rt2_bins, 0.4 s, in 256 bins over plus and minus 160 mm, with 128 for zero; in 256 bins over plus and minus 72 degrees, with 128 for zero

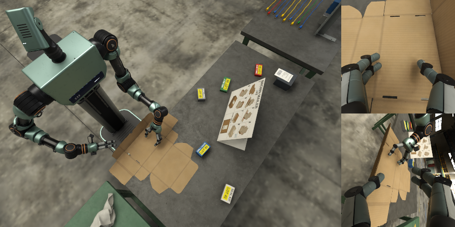R 336 -142 959, 49 77 -40, 46 16 87, 59, tips 0 -39 145, 12 37 146, -12 37 146. L 470 49 835, 8 -64 -77, -100 -2 -9, 79, tips 0 51 146, 12 -47 147, -12 -45 147. Base. Camera 860 -93 2093, -30 28 -91, 76 64 -6

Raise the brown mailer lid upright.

0 161 84 125 144 187 107 136 128 128 128 128 128 128 128 128 128 108 129 118 128 128 129 94 128 128 128 128 128 128 128 128 128 128 128 128
